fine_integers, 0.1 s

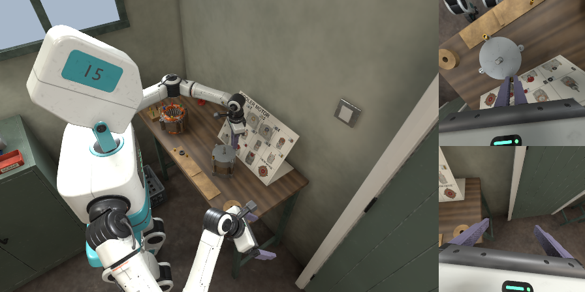R 490 -297 1021, 61 3 -79, 4 -100 0, 128. L 563 210 928, 0 -1 -100, 3 100 -1, 10. Camera 243 -632 1891, 19 65 -73, 96 -28 0
48977,-29697,102119,-29624,-670,-10044,12800,56305,21027,92779,411,31383,-82,1015

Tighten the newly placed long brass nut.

48972,-29692,102132,-29626,-671,-10046,12800,56317,21122,92778,1917,31330,-84,0
